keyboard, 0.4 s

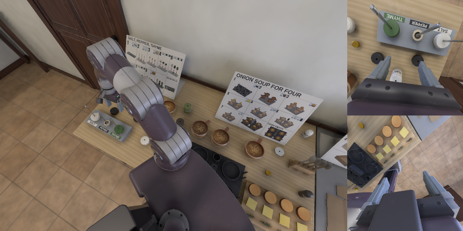R 436 516 -168, 1 100 -1, 57 -1 -82, 94. L -331 707 465, -7 99 -16, -90 0 43, 74. Base. Head 55 60. Camera 1690, 0 87 50, 100 0 0

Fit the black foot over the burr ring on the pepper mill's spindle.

L> a35 f27 w31 k7 e13 j5
